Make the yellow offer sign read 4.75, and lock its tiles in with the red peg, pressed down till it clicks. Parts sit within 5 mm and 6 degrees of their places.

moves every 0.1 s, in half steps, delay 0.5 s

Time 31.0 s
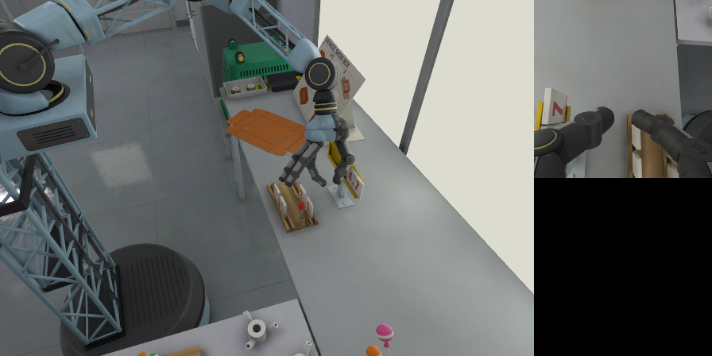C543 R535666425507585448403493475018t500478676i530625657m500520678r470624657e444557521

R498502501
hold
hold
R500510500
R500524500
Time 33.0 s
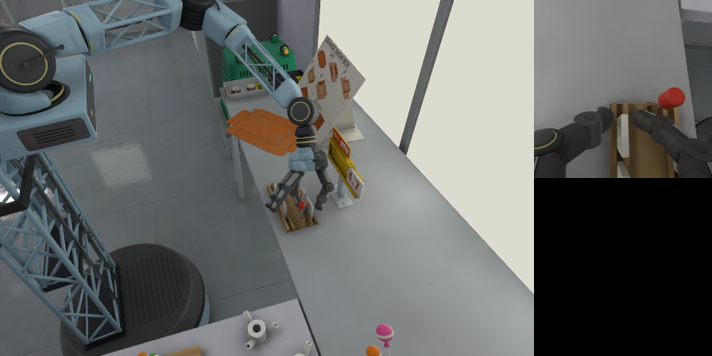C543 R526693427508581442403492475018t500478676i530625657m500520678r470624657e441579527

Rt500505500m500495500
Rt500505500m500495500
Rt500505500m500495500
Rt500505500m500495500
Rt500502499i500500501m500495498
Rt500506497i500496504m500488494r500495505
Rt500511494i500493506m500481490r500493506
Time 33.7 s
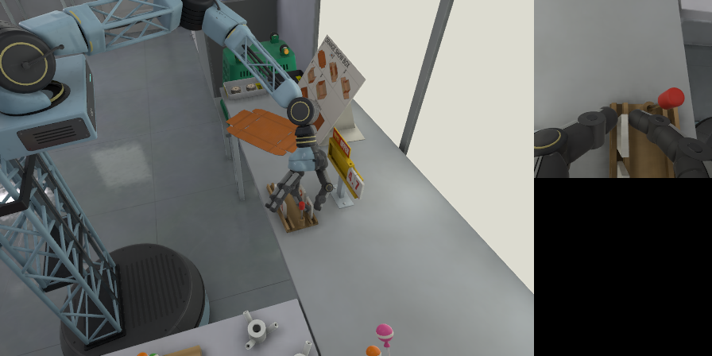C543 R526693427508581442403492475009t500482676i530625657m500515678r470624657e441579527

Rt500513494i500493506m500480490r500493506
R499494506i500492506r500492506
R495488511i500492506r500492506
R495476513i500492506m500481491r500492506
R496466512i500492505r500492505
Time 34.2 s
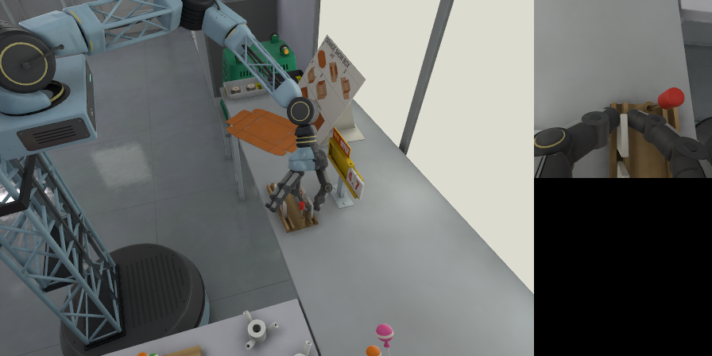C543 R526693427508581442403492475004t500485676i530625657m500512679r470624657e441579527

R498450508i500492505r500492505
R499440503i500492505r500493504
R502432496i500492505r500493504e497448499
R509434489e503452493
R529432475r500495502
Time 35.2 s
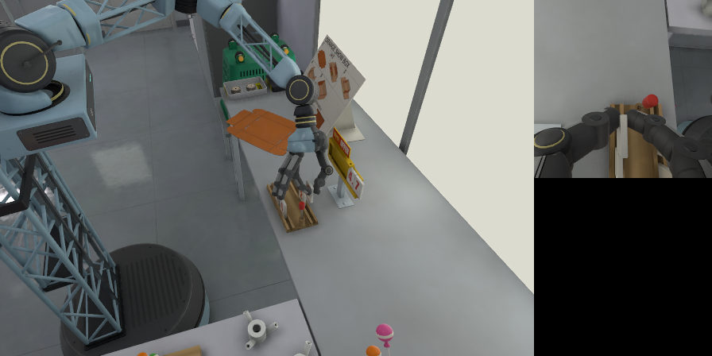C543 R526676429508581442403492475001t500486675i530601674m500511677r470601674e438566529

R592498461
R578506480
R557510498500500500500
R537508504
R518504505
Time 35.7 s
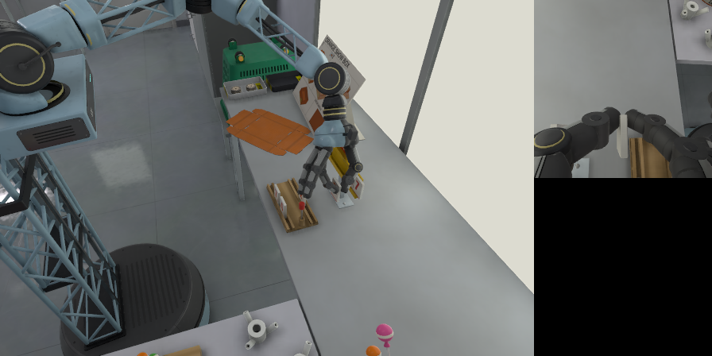C543 R545663415506581442403491478001t500486675i530599675m500511677r470595676e451564515

hold
hold
R500500500501500497500
hold
hold
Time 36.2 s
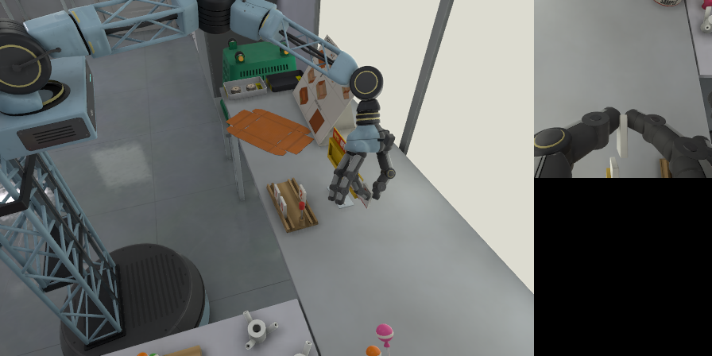C543 R562664410505581442403490479001t500486675i530599675m500511677r470594677e461573501

R496506505502498499500
R495514511
R494514519503498501500
R492510527
R492506530
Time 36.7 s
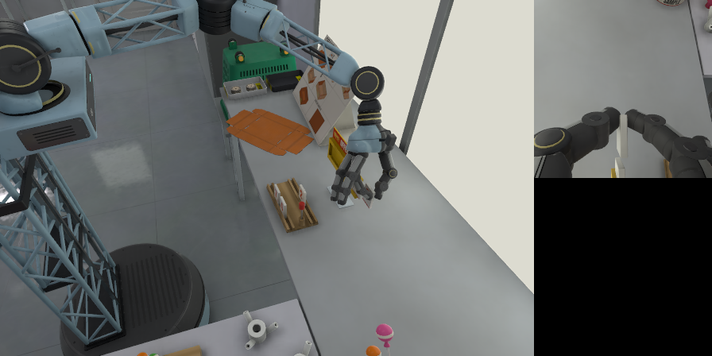C543 R563664410506581442403492479001t500486675i530599675m500511677r470594677e461573501

R490502531
R492500530
R492500527
R494502526
R494504523
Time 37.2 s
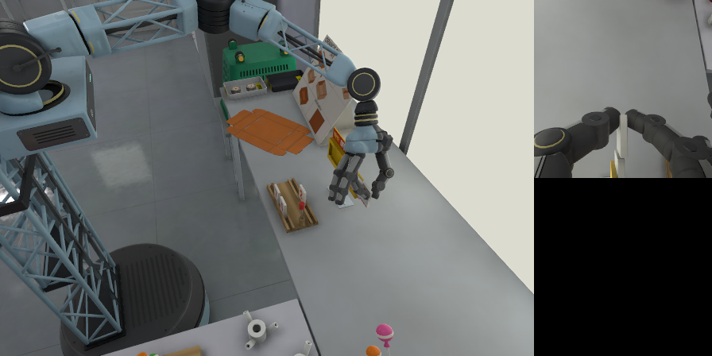C543 R562666413507582443403492477001t500486675i530599675m500511677r470594677e459573503

R497506517
R498508508
R501510504
R501510502
hold
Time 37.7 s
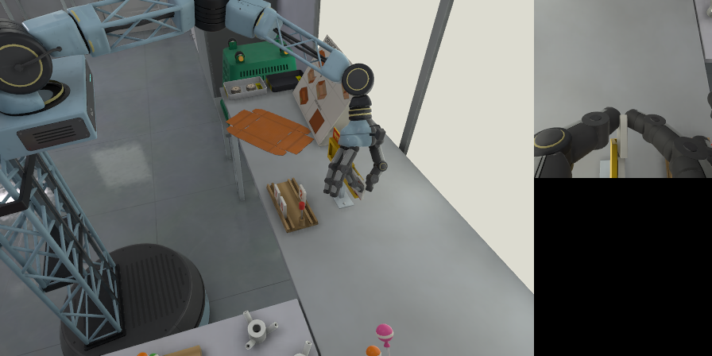C543 R560667421507582443403492477001t500486675i530599675m500511677r470594677e456573508

hold
hold
Rt500506497m500490496
Rt500501500m500499500
Rt500499500m500501500
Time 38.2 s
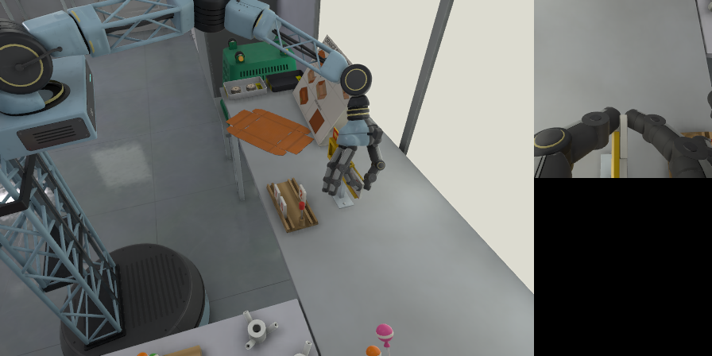C543 R559669423507582443403492477001t500486675i530599675m500511677r470594677e456574509

hold
Rt500499499m500500499
Rt500499500m500501500
Rt500495500i500502499m500505500r500502499
Rt500490500i500513492m500510500r500516491
Rt500492500i500515491m500508500r500517491
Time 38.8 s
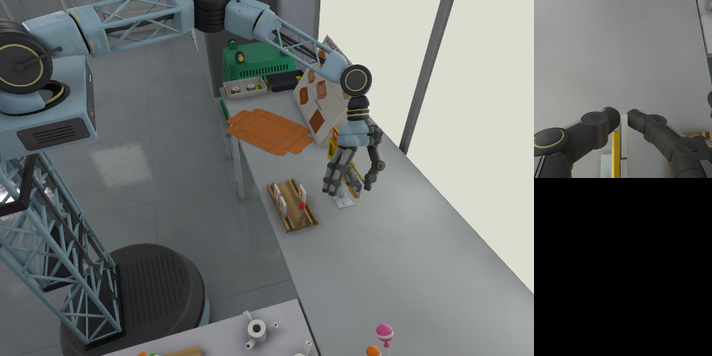C543 R559669423507582443403492477005t500485676i530599675m500513678r470594677e456575509

Rt500495500i500514491r500516490
Ri500511492m500501500r500516489
Rr500513490
R501502494i500505495r500510492
R506506484500502500500i500505495
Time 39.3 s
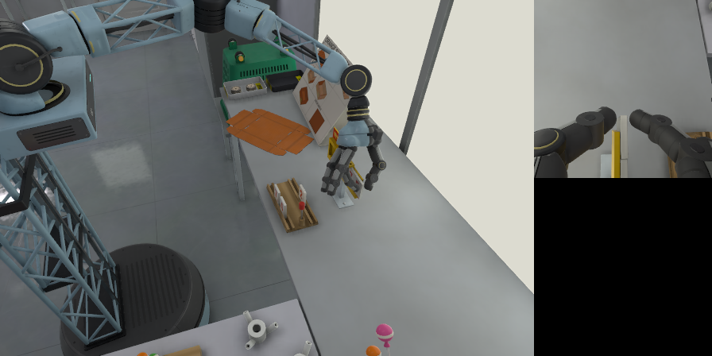C543 R559669423507582443403492477014t500480675i530603673m500518678r470598675e456575509

R513510477503502501500i500505496r500504496
R519514475508502502500i500506494r500503497
R520518484513500505500r500503497
R518518495516500506500i500505496r500504496
R511514512517500503500i500503497r500504496
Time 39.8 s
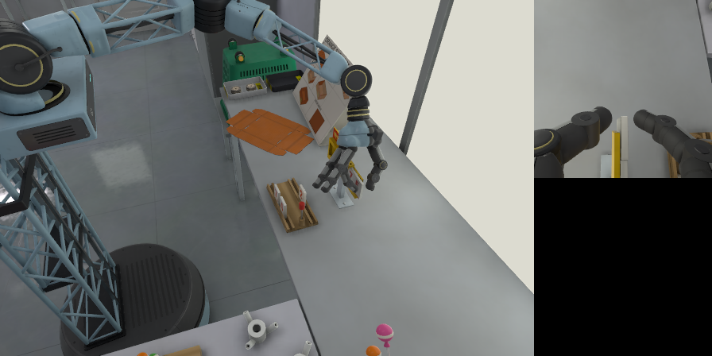C543 R560670423507582443403492477023t500476675i530619662m500522678r470622660e456575509

R499510527516500501500
R490506538514498503500i500505496
R488504542515498504500i500505496r500503497
R488504542519500506500
R488502540525500507500i500503497r500503497
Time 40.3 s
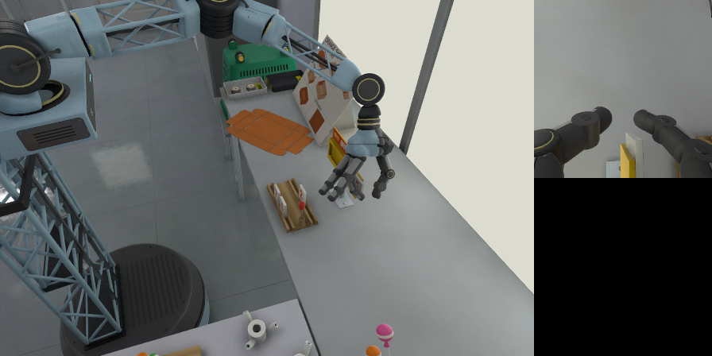C543 R564674419503587451403491478023t500475675i530620661m500522678r470622659e462575499

R488498540523500506500
R490498538518500505500e504466485
R490498538509500503500
R491500533r500503497
R492500527
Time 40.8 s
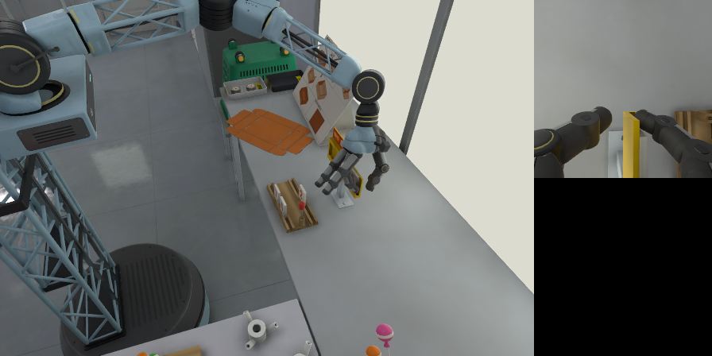C543 R562676429500593464403491476023t500475675i530623658m500522678r470621660e462569498

R494498523
R495498518r500503497
R496500515
R495500511r500503497
R497500507r500503497
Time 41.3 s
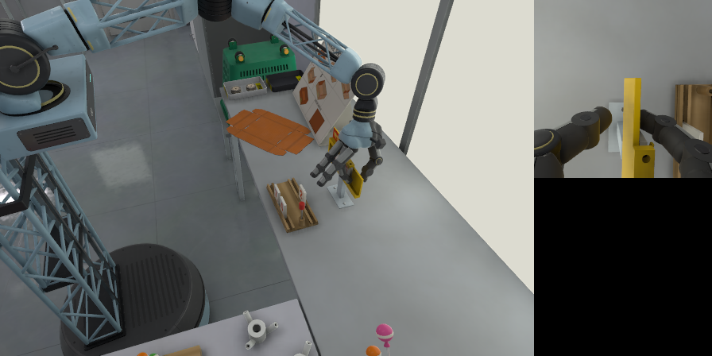C543 R559675438498596473404491475023t500475675i530624657m500522678r470621660e462562497

Rr500503497
Rr500506494
hold
R499498496t500496500m500504500
R498496487m500505500
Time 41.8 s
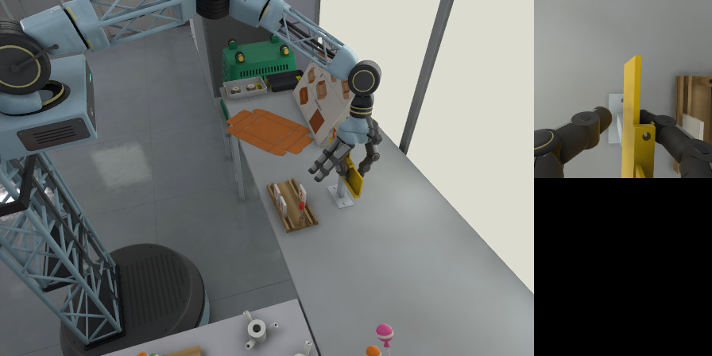C543 R558675442498596473404491475023t500475675i530624657m500522678r470619662e461562500

R499488474503502501500m500505500
R500476464m500502500
R500460461m500499500
R502442467m500499500
R502430474
R500434478
R493446483498498501500
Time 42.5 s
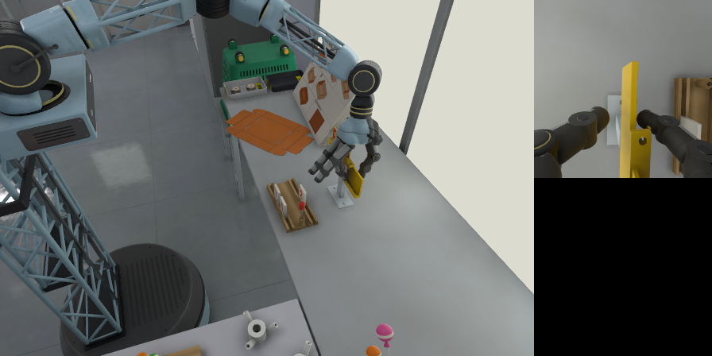C543 R558674440497596474404491475031t500472676i530624657m500527678r470619662e461561498

R482458488497496499500
R467470487495492496500
R448482485490486490500
R433500480483478485500
R422518481476470483500
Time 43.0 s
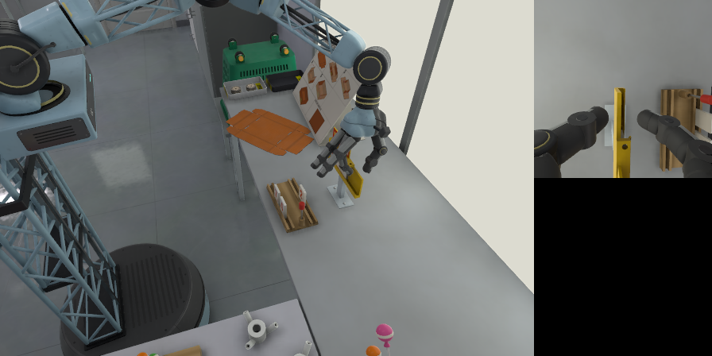C543 R558660432497597475404491475031t500472676i530624657m500526678r470619662e461552495

R415538483469466480500e430486589
R415552486465464478500e429516598
R422554488465466481500e440530585
R434544489468472485500e460520552
R449536489472480488500
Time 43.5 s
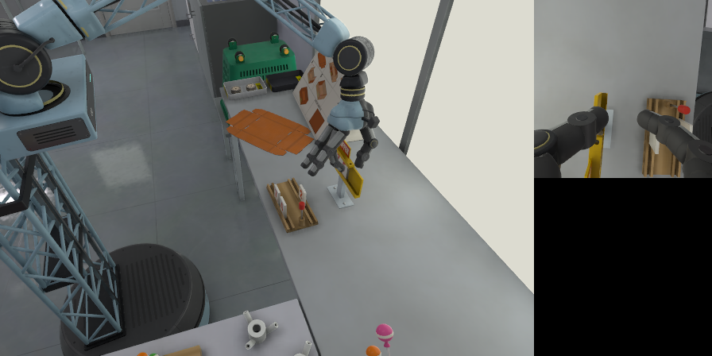C543 R550654428504595471405494468031t500472676i530624657m500526678r470619662e453541504

R450536488477484491500
R446534489481488494500e531426428
R450526488487492495500
R464516493493494497500
R478508500
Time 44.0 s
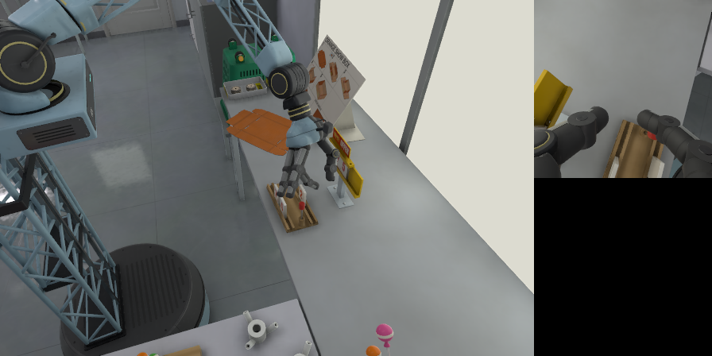C543 R531664424531582453418498442031t500472676i530624657m500526678r470619662e439541522

hold
hold
hold
hold
R498514497
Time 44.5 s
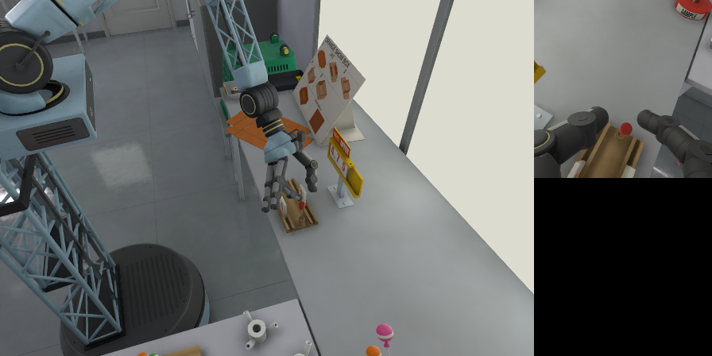C543 R519672421543571444425493434031t500472676i530624657m500526678r470619662e444527508

R498528494499500498500
R497542492
R499544496
R498540497
R500528500
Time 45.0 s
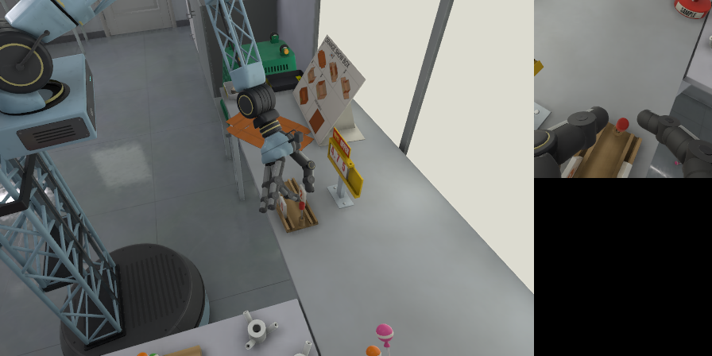C543 R517672421543571444426493433031t500472676i530624657m500526678r470619662e444527507

R497516499
hold
hold
hold
Rt500503500m500497500
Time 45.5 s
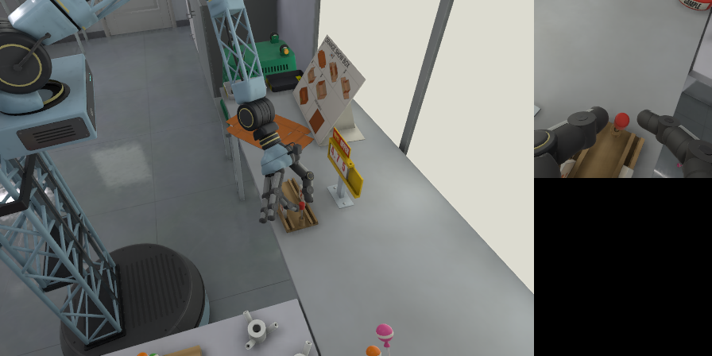C543 R517682420544570444426493433031t500472676i530624657m500526678r470619662e450533504

Rt500504500m500495500
Rt500504500m500495500
R500500500498500501500t500504500m500495500
Rt500504500m500495500
Rt500504500m500495500
Rt500504500m500495500
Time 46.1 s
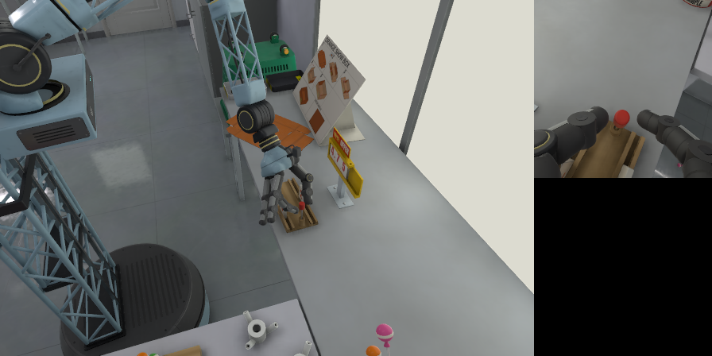C543 R517683420544570444426493433030t500472676i530624657m500526678r470619662e451534503

Rt500504500m500495500
Rt500499500m500499499
Rt500507497i500497503m500487494r500504496
Rt500515494i500493506m500476489r500501499
Rt500521491i500493506m500469484r500497503
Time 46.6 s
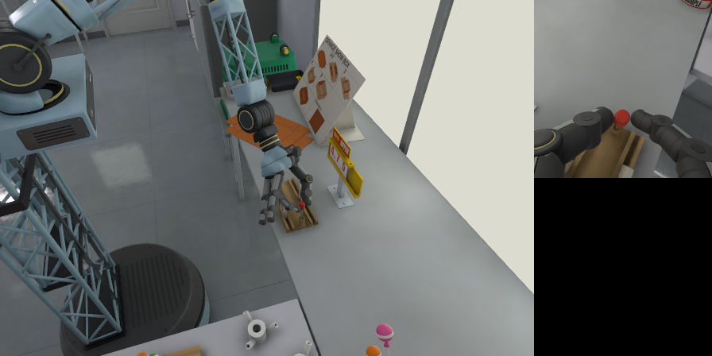C543 R516683420543570443426492433018t500477675i530624657m500519678r470619662e450535504

R500492500i500492506m500471485r500495504
R500482500t500521491i500492506m500471485r500494504
R499466498i500492506r500494504
R499452498i500492505r500495503
R501440502i500492505r500494504
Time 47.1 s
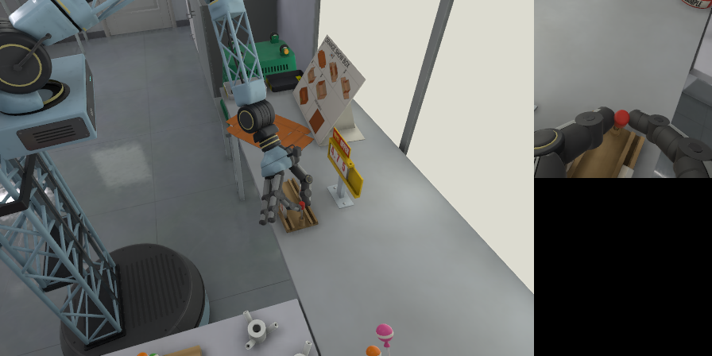C543 R517683420543570443426492433011t500480675i530622659m500514677r470618663e450535504

R505436504500502500500i500492505r500494504
R507446503500504500500i500492505r500494503
R511464505500506500500i500494503r500498501e460520562
R513478505500506500500i500497501r500498501e459552579
R515484507500506500500i500498501r500497502e453588601
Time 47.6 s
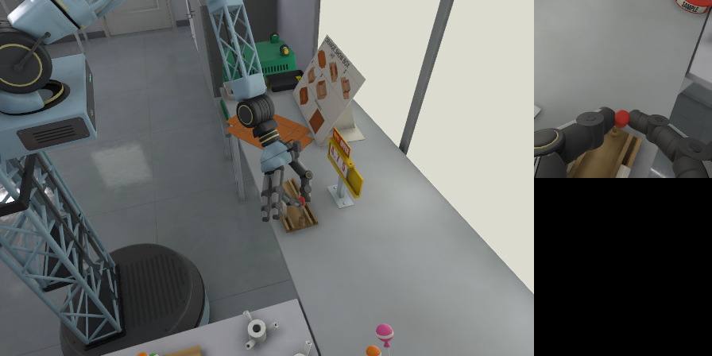C543 R516677420543570444426492433010t500481675i530610669m500514677r470609669e448530505

R516478509500506500500i500497501r500497501e444612609
R517476510500506500500e447608592
R516476509500506500500e458586565
R520474511500510500500i500498501r500497501e466578550
R533466516500516500500r500495502e472582541
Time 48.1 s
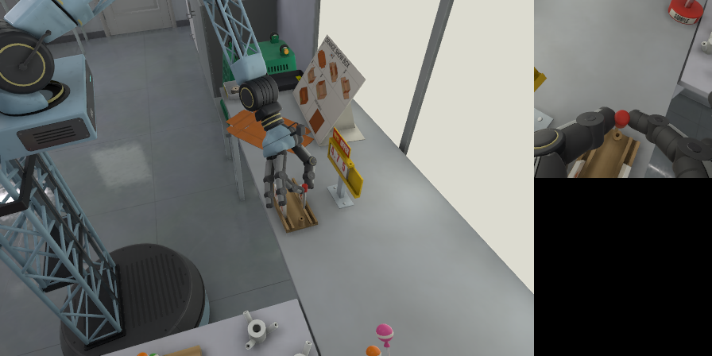C543 R518666421541571443424493436010t500481675i530599675m500514677r470603673e438529516

R543456524500522500500
R551450528500526500500
R564442536500532500500
R575438546498536501500
R578442546497536499500
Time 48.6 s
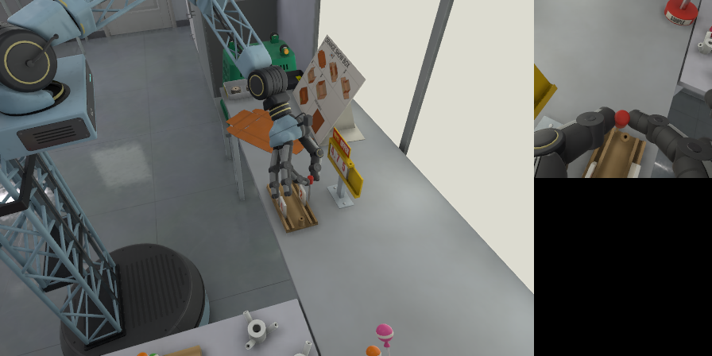C543 R523660423538572441420493440010t500481675i530596676m500514677r470599674e427552536

R574452544496530498500
R567466537496522498500
R559478532497514499500
R545490523500508500500
R530496516
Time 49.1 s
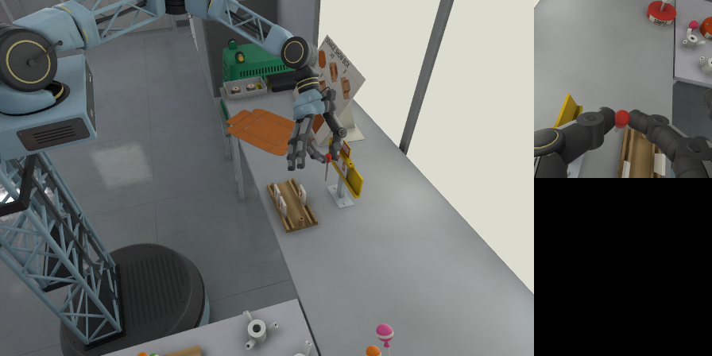C543 R536647432522572434408493462010t500481675i530595676m500514677r470595676e426573539

R515500507
hold
hold
hold
R503506498503500501500
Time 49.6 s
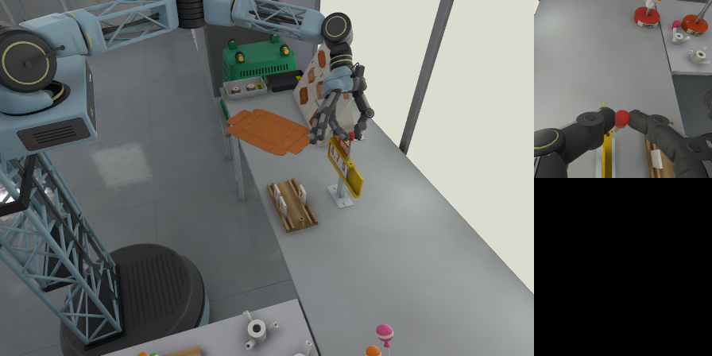C543 R551638442509570429402492480010t500481675i530595677m500514677r470595676e436580531

R505514497504500502500
R504518495
R501518497
R500518500
R500522500
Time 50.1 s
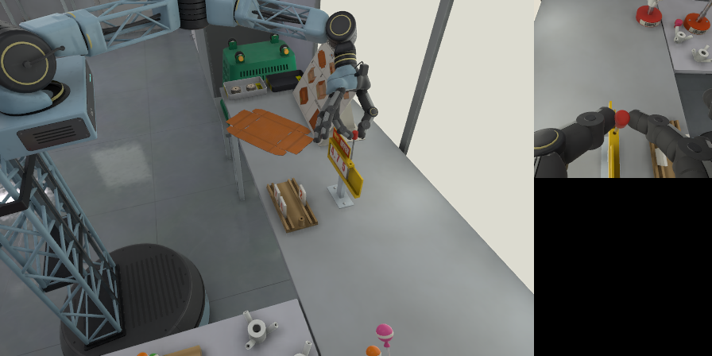C543 R553638443509570429402493480010t500481675i530595677m500514677r470595676e438580530

R499530498
R499536498
R500542500
R502542499
R500538500
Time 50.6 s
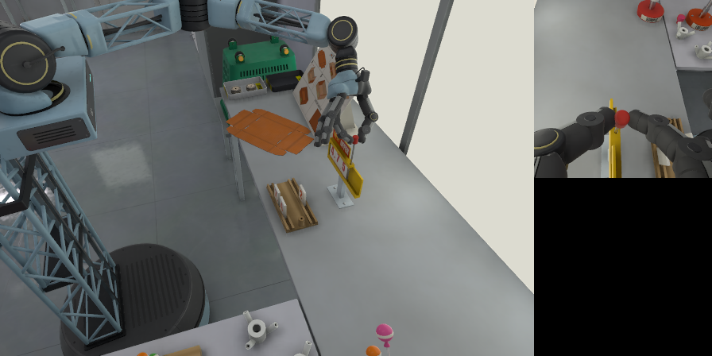C543 R554642442508571430402492480010t500481675i530595677m500514677r470595676e439582528

R500534500
R500534500
R502536499
R500532500
R499530498
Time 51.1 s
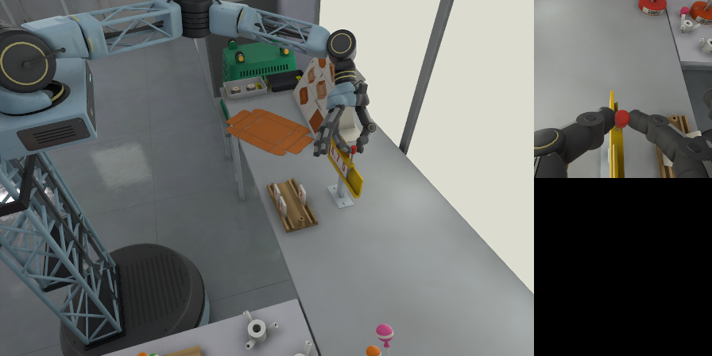C543 R554651442508571430402492480010t500481675i530595677m500514677r470595676e439587528

R499528498t500520491m500471486
R500526500
R500524500
R502520499
R502516499
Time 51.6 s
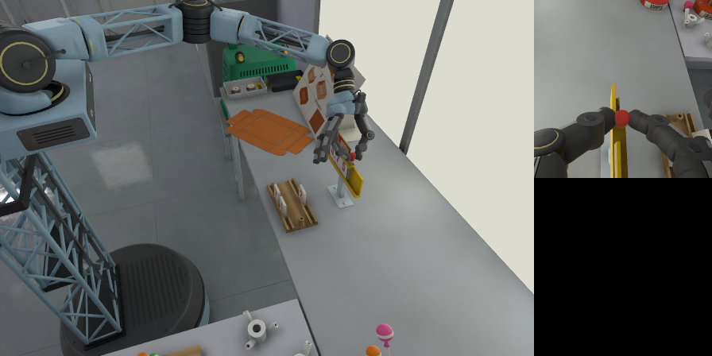C543 R554657442509571430402492480010t500481675i530595677m500514677r470595676e440591527

hold
R500506500
R500500500
hold
hold
